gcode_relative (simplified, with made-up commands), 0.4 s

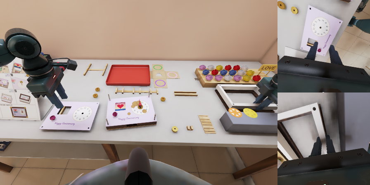R 459 -542 41, 1 -1 -100, -100 3 -1, 15. L 407 285 131, 0 0 -100, -99 -12 0, 36. Base. Head 0 44. Camera 111 0 457, 72 0 -69, 0 -100 0

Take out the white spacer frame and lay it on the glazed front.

T1 G91 G1 X-1.8 Y0.0 Z-9.9 A0.0 B0.0 C0.0 S0.3
